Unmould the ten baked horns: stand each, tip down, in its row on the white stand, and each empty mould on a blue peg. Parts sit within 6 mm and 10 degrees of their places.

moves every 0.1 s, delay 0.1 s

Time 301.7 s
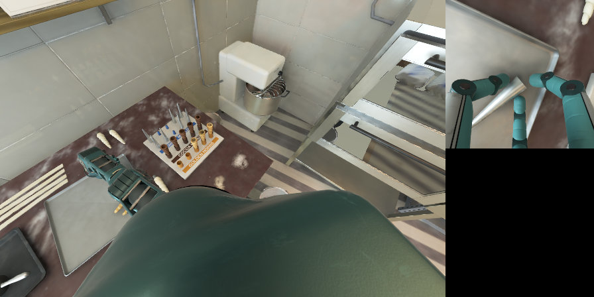C560 R364682329497592540583480552031t500475652i520512652m480511652e436612283

R502499489515498502500t500498501i501501501m499501501
R502500490517498501500t500501500i497498499m503498499
R502501491517498501500t500498501i503502502m497502502
R501501491517498502500
R501501491517498502500
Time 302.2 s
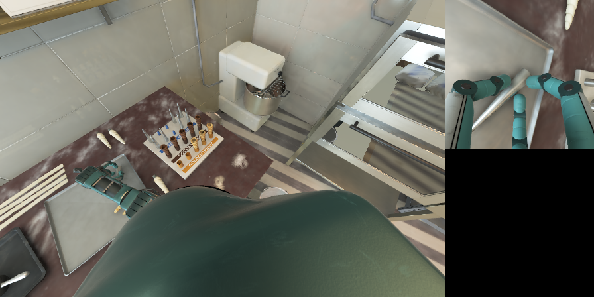C560 R365681324492576565582468547028t500476652i519511652m482511652e445628269

R501501491517497502500
R501501491515497502500
R502503492513498502500
R501505495509499501500
R500507497505499500500t500502500i497498500m503498500
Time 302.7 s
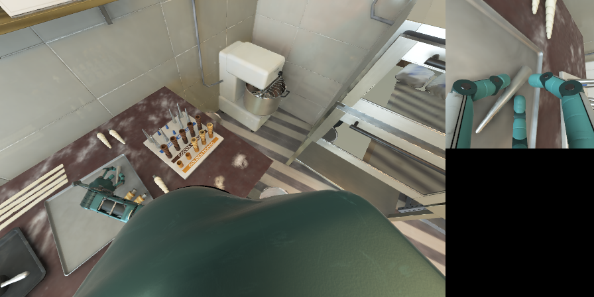C560 R365682320487557581582459541031t500476652i520512653m480512653e450633262

R500505500t500504500i495497500m505497500
R500503500
R500502500t500504501i495497500m505497500
R500502500t500504501
Rt500504501
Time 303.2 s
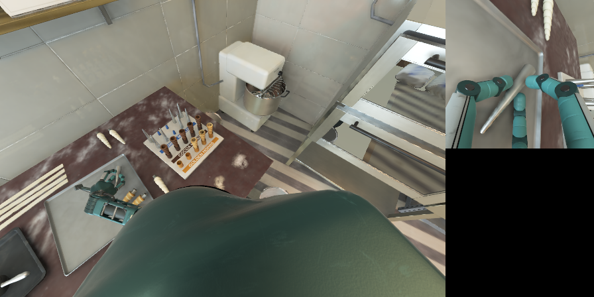C560 R365684320486553584581458540020t500481652i516509653m484509653e450633261

Rt500502499i496498498m504497498
Rt500504497i493496496m509495495
Rt500499499i500500499m502499498
Rt500502499i499499499m504498498
Rm504498498
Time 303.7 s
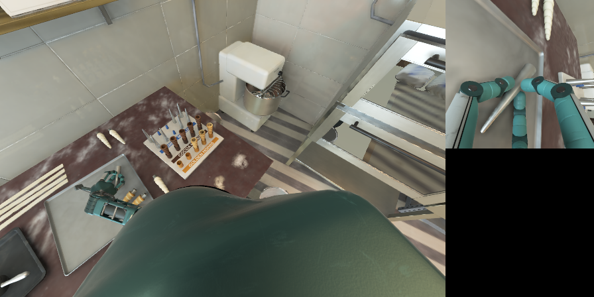C560 R365684320486553584581458540013t500483652i509505650m486508652e450633261

R500499500t500503499i497498499m506497498
R501491501t500504498i497498499m507496497
R501482502499501502500t500503498i498499499m506497497
R501478507496505505500t500503499i501500501m504498499
R501480512492508507500
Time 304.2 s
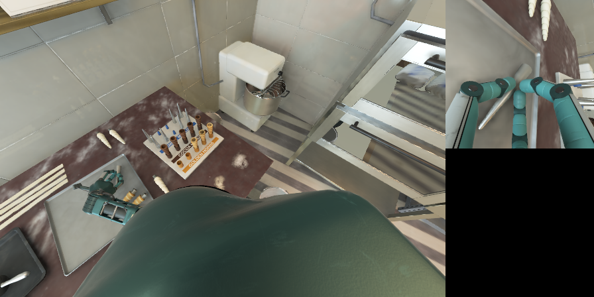C560 R366680320486553583582459540006t500485651i508504650m491505650e451633261

R502483517490509509500t500498502i505503503m496503503
R502486520490510511500t500499502i505503502m496502502
R504489523489511511500t500500501
R505489525489511511500
R506488526489511511500
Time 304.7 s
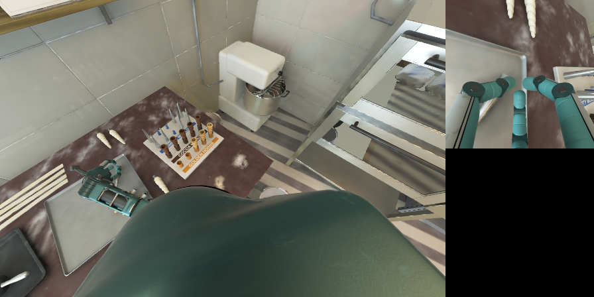C560 R367672329490566575593480530013t500484653i513507652m488507653e451632266

R506490522491509510500
R503495512
R501499503
hold
R500500500500500500500 B500500500
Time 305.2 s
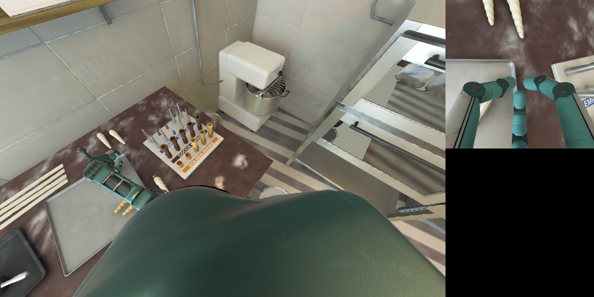C560 R369669337489573567598496520014t500485652i513508652m487507653e451631271

R498500497502498498500t500494500i505503500m494503500
R496500492505496496500t500491500i508504500m492505500
R495500486508494493500
R494500483510492491500
R494502481510491490500
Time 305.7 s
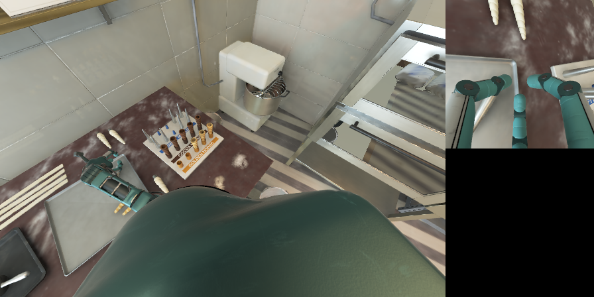C560 R368669334490569572596489525029t500477652i519511652m481511653e450631269

R495506481510491491500
R497512482511491491500
R498518482511491491500
R498520484509491491500
R499519487508492492500
